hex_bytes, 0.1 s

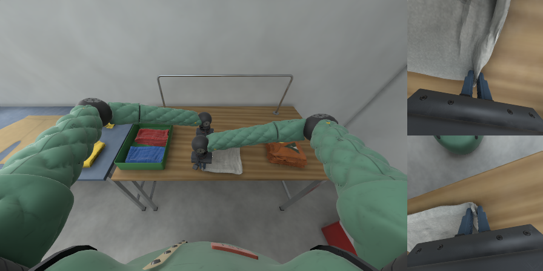R -6 713 421, 4 100 0, -99 4 9, 12. L 13 713 608, 4 100 0, -99 4 10, 10. Base. Head 0 46. Camera 731, 0 73 69, 100 0 0

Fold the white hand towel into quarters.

7FB7F37FD80B7FF800EE47FC7F77FE8097FD801F07800800800800800
